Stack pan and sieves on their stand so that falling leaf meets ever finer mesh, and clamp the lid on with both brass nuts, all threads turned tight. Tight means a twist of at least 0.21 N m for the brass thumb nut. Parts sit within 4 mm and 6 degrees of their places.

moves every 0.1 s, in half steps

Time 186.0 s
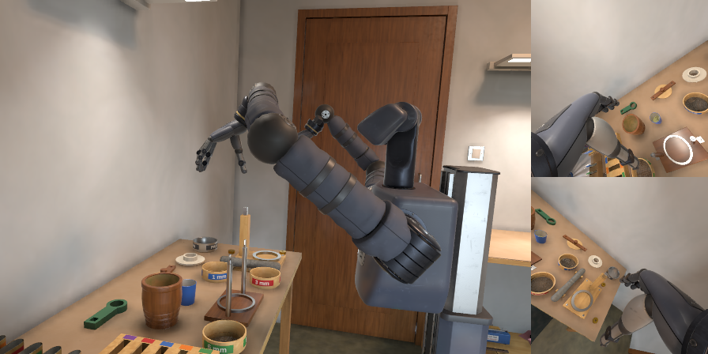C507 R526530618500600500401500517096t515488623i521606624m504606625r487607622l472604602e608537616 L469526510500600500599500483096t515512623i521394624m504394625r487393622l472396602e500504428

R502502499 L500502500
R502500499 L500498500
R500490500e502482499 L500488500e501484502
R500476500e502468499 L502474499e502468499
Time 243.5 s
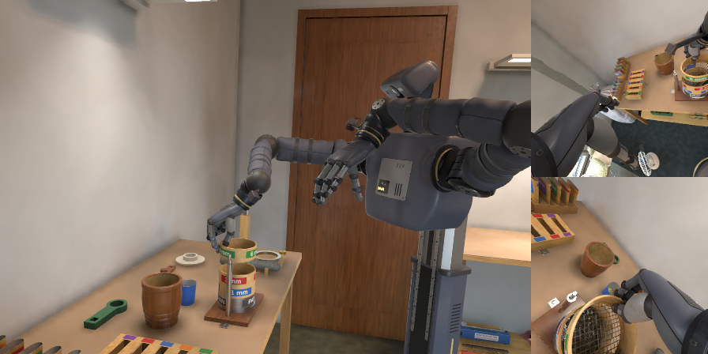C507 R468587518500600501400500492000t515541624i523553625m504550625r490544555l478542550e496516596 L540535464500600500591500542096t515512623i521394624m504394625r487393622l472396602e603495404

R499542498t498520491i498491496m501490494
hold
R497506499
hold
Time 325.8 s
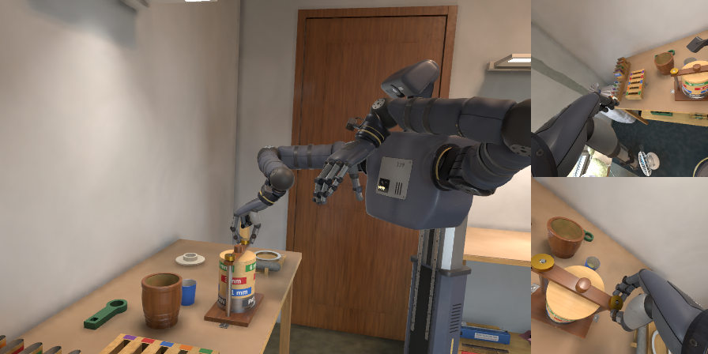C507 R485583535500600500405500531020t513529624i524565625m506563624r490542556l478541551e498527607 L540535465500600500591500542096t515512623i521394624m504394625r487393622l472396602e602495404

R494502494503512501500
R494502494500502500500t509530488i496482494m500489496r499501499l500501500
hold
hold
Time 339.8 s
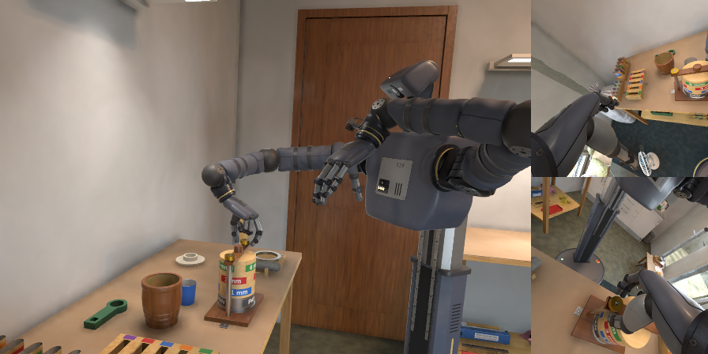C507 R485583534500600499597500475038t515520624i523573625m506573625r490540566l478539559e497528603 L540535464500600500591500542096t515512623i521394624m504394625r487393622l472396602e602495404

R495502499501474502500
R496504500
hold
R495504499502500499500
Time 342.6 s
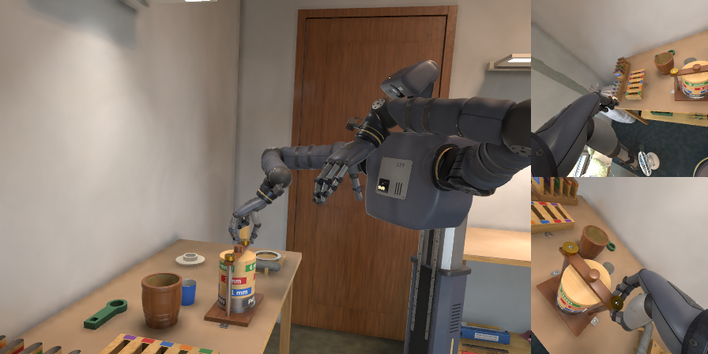C507 R485584535501600499400501499021t514529624i524565625m507564625r490543556l478542551e502528617 L540535465500600500591500542096t515512623i521394624m504394625r487393622l472396602e602495404

R495502496503578501500
R495500496503554501500
R495500496503524501500
hold
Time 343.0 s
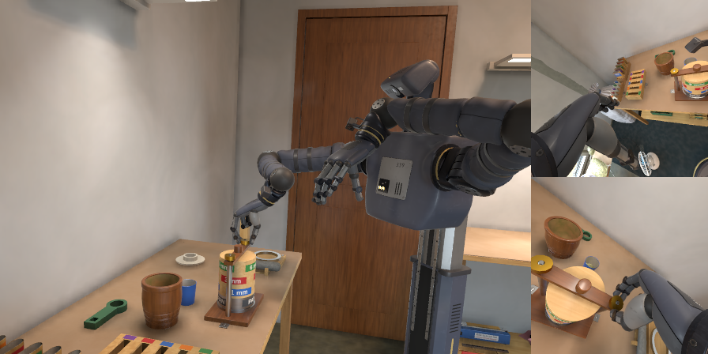C507 R485584535500600500405500531021t514529624i524565625m506564625r490543556l478542551e499531606 L540535464500600500591500542096t515512623i521394624m504394625r487393622l472396602e602495404

hold
Rt503516495i499492497m499493497
R495502496500494500500t499500500i500499500m500499500
R495502496500474500500t500499500i500502500m500502500e508486528
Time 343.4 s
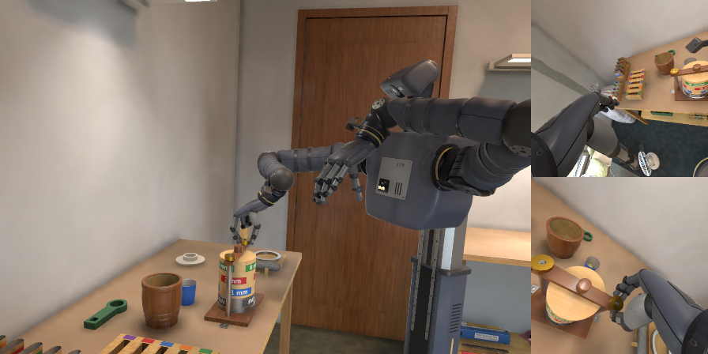C507 R485584535500600499404500527023t514527624i524566625m506564625r490543556l478542551e499531606 L540535464500600500591500542096t515512623i521394624m504394625r487393622l472396602e602495404

R495502496502452499500t500498500i500503500m501503500
R496502498502430499500t501497500i500504500m500504500
R497502499500414500500t501494500i500507500m500507500r500499502l500499501e535474586
R497502499500406500500t501494500i500505500r500496503l501497503
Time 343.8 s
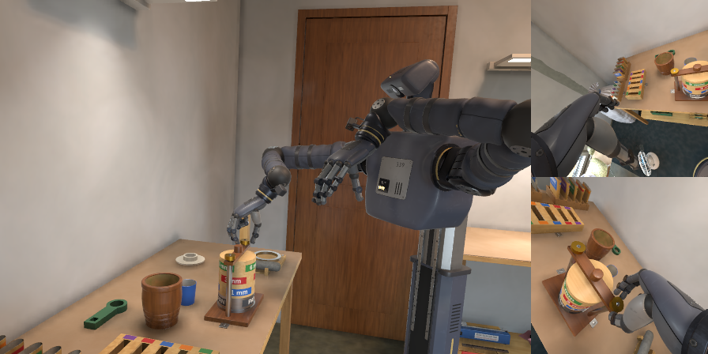C507 R485583534500600500402500480031t514523624i524570625m506569625r490543556l478542551e503527619 L540535464500600500591500542096t515512623i521394624m504394625r487393622l472396602e602495404

R497504499500406500500t500496500r500499505l501498505
R496504500498410501500t500499500r500499504l500499504
R496502500497414499500r500501505e534474552
R497502499499420498500r500499505l500501503
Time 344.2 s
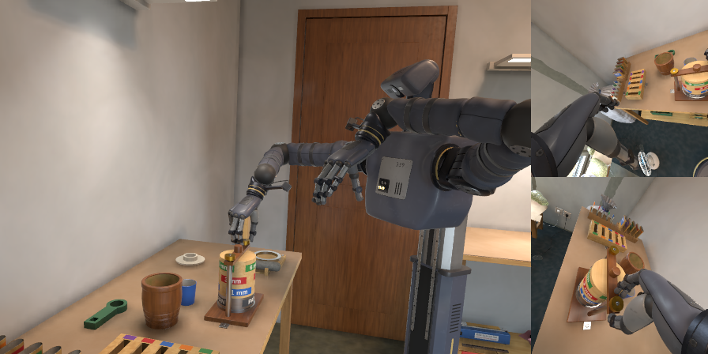C507 R485583535500600500443500418038t515520624i524573625m506573625r490541562l478539556e510523631 L540535464500600500591500542096t515512623i521394624m504394625r487393622l472396602e602495404

R497502499500428500500
R495504499500430500500r500500502l500500502
R493504500500430500500r500500501l500500501
R495502499500430500500
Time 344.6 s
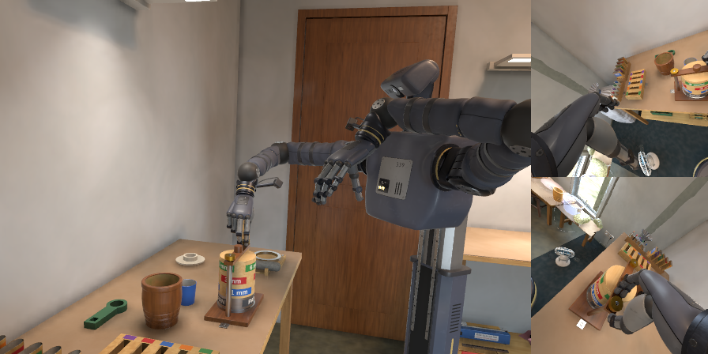C507 R484583535500600501493500400038t515520624i524573625m506573625r490540566l478540558e510522630 L540535464500600500591500542096t515512623i521394624m504394625r487393622l472396602e602495404

R497502499499424498500l501500501
R497504499499416498500
R496504498500410500500
R498502497500406500500l500499501
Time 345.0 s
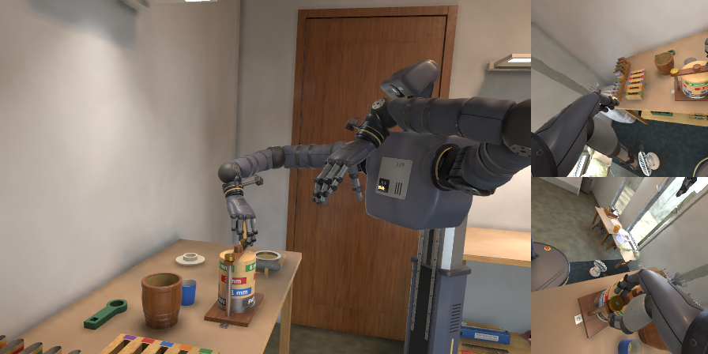C507 R485583535500600500547500412038t515520624i524573625m506573625r490540566l479540559e504526621 L540535465500600500591500542096t515512623i521394624m504394625r487393622l472396602e602495404

R496502498500404500500e472502438
R496504498500404500500
R496504498500412500500
R497504499501424502500e485492451
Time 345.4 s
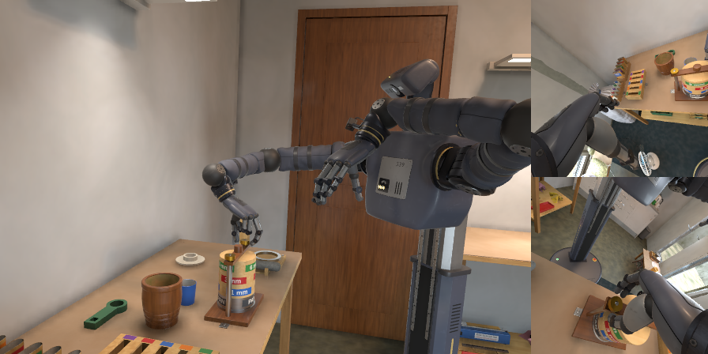C507 R485583534501600499596499471038t515520624i524573625m506573625r490540566l479539560e498528604 L540535464500600500591500542096t515512623i521394624m504394625r487393622l472396602e602494404

R496504500501448502500
R495504499501476502500
hold
hold
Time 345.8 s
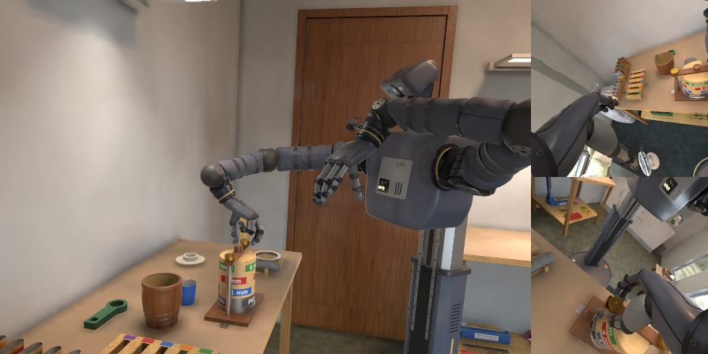C507 R485583535500600500599500488038t515520624i524573625m506573625r490540566l479539560e496528598 L540535464500600500591500542096t515512623i521394624m504394625r487393622l472396602e602495404

hold
R496504498502502499500t500509500i500492500m500492500
R496502498502504499500t500512500i500488500m500488500
R496502498500506500500t500512500i500488500m500488500
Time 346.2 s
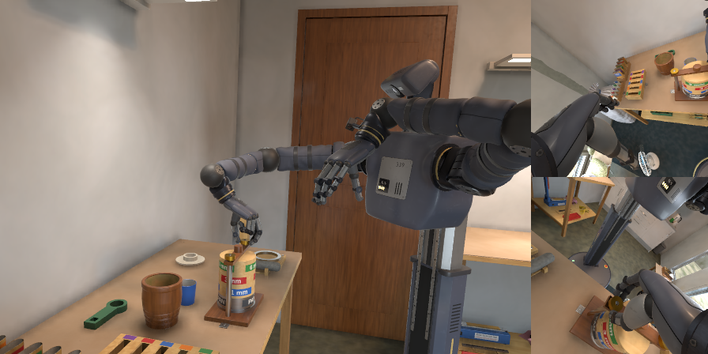C507 R485583534500600500599500486024t515526625i524566626m506566626r490540566l479539560e496528598 L540535464500600500591500542096t515512623i521394624m504394625r487393622l472396602e602495404

R497504499500510500500t500503499i500500499m500500499
R497504499500526500500t501514495i498496498m500496497r500500498l500501498
R495504499500546500500t503526490i498490496m499491495r500500497l501500497e514492559
R495504499500572500500t505531488i498487496m499488495
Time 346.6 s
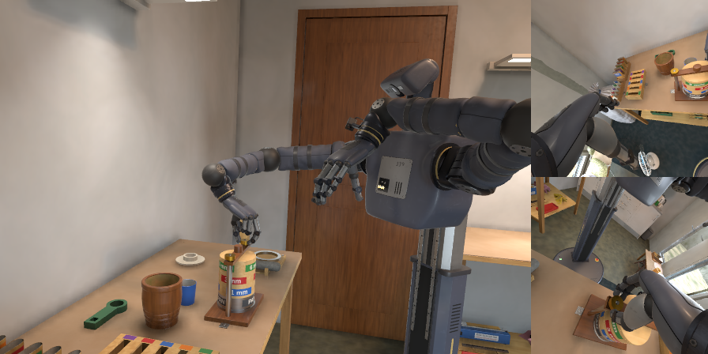C507 R484583535500600500594500466022t514528624i524566625m506565624r490540564l479539558e498528603 L540535464500600500591500542096t515512623i521394624m504394625r487393622l472396602e602494404

R497502499500594500500t505528489i498486495r500500497l501501497e532490600
R499502498498604501500t505529489i497484495m500486495r500500497l501500497
R499502498500604500500e546482600
R498502497499596498500r500500497l500500498
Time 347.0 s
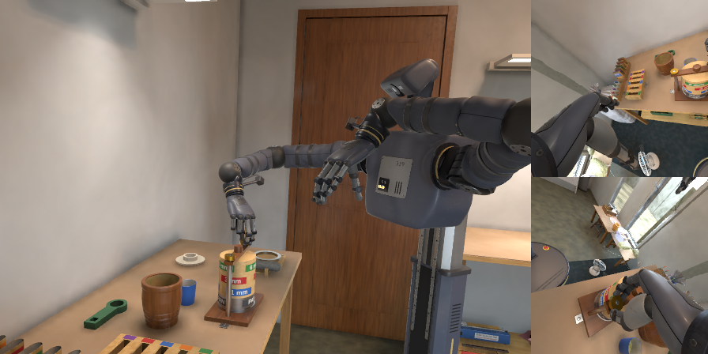C507 R485583535500600501545501411021t514529624i524565625m506564625r490540561l479539555e504526621 L540535465500600500591500542096t515512623i521394624m504394625r487393622l472396602e602494404

R496504498498586501500
R496502498498580501500t505531488r500501497l500500498
R496502498500574500500e527476545
R498502497500570500500l500501498
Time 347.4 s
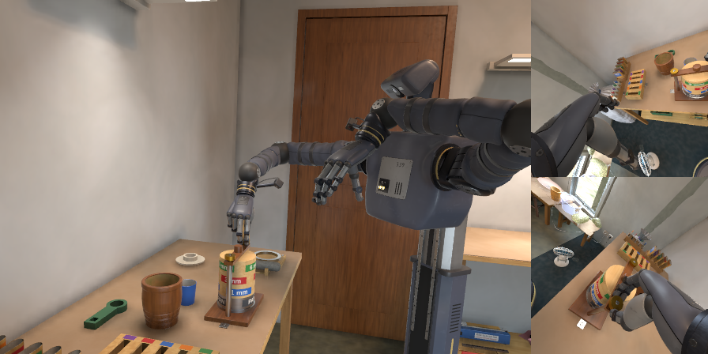C507 R485584535499600500479500402021t514529624i524565625m506564625r491541558l479539552e510523630 L540536465500600500591500542096t515512623i521394624m504394625r487393622l472396602e602495404

R498504497502572499500r499501499e519512524
R498504497501576497500e514536515
R496504498500578500500e507548500
R496504498500580500500r500501499l500501499
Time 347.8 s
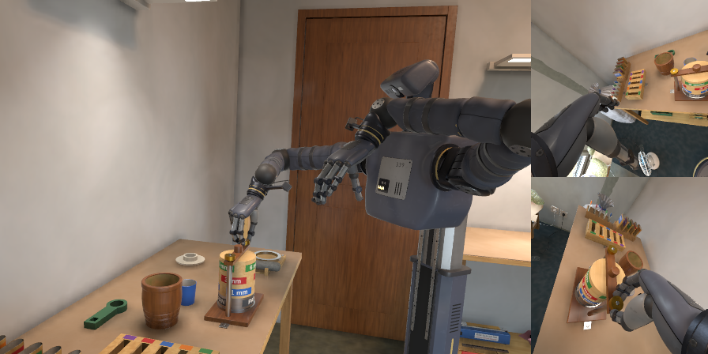C507 R485583535500600500435500424021t514529624i524565625m506564625r490541557l478541551e511529631 L540535465500600500591500542096t515512623i521394624m504394625r487393622l472396602e602495404

R496502498500578500500
R495502496502568499500
R495502496502554499500
R495502499503530501500
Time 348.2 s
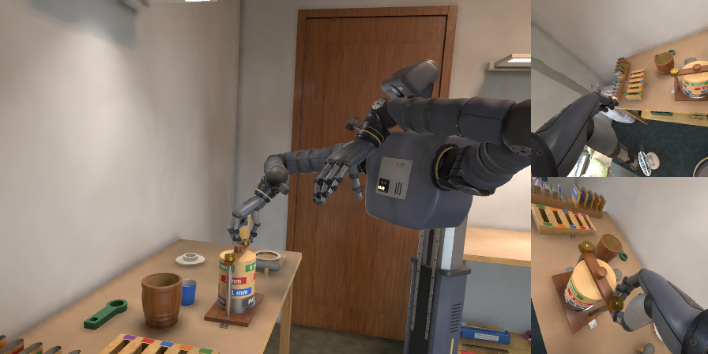C507 R485583534500600499406500467020t511529624i524564625m506565625r490542556l478542551e507534624 L540535464500600500591500542096t515512623i521394624m504394625r487393622l472396602e602495404

Rt510531488m499486494r500501500
hold
R495502499502502499500
R495502499502504499500
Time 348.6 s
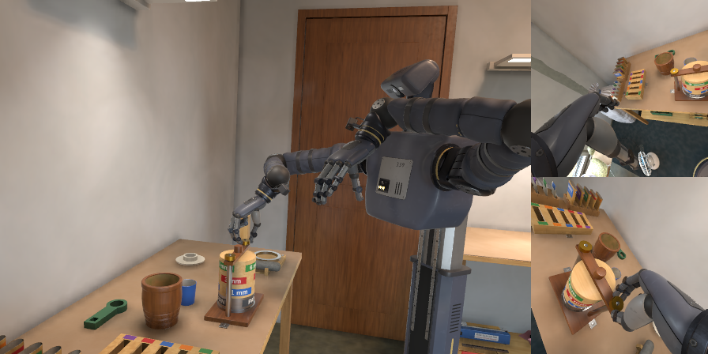C507 R485583534500600500405500469020t512529624i524564625m506564625r490543556l478542551e506534622 L540535464500600500591500542096t515512623i521394624m504394625r487393622l472396602e602495404

R495502499500512500500
R495502499500522500500
R495502499502526499500
R495504499502526499500t511531488
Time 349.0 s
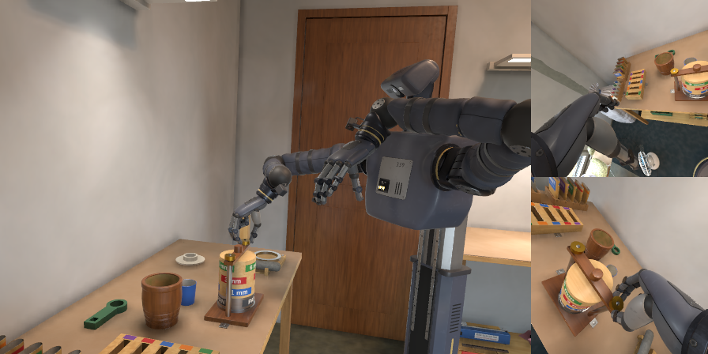C507 R485583534500600500401500483020t511528624i524564625m506564625r490543556l478542551e505536619 L540535464500600500591500542096t515512623i521394624m504394625r487393622l472396602e602495404

R495504499500524500500
R496502500500524500500
R496502500502526499500
R495504499502526499500t513531487
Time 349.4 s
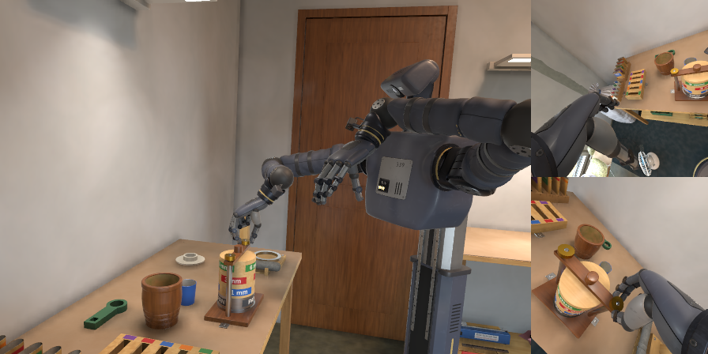C507 R485583534500600500400500500020t511528624i524563625m506564625r490543556l478542551e503537615 L540535464500600500591500542096t515512623i521394624m504394625r487393622l472396602e602495404

R496504500502526499500
R496502500502524499500
R496502500502516499500
hold
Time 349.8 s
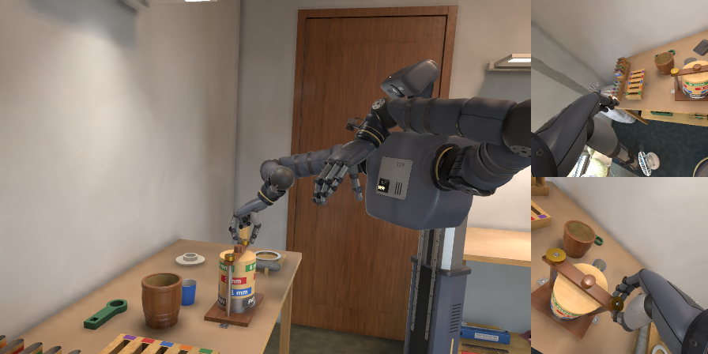C507 R485583534500600500401500513021t511528624i524563625m506565625r490543556l478542551e502539611 L540535464500600500591500542096t515512623i521394624m504394625r487393622l472396602e602495404

R496502500500502500500t514532487m500486493
hold
R496504500500504500500
R496504500500514500500
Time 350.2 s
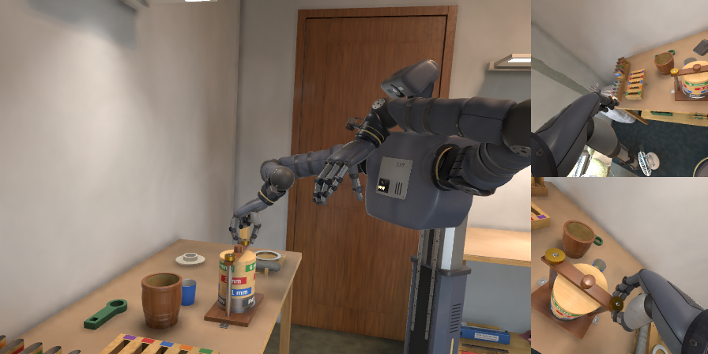C507 R485583534500600500401500515021t511528624i524564625m507565625r490543556l478542551e502539611 L540535464500600500591500542096t515512623i521394624m504394625r487393622l472396602e602495404

R497502499502522499500t515532487
R496502498502526499500
R497504495500522500500i497484494m499488495e492490484
R496502493500514500500
